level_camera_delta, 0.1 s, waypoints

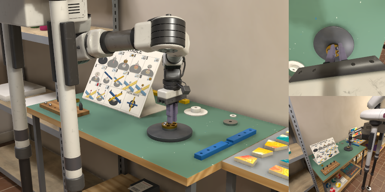R 95 529 1448, 0 100 0, -72 0 -70, 12. Base. Camera 603, 0 29 96, 100 2 0

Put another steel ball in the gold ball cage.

R510514517500500501488 B499500500
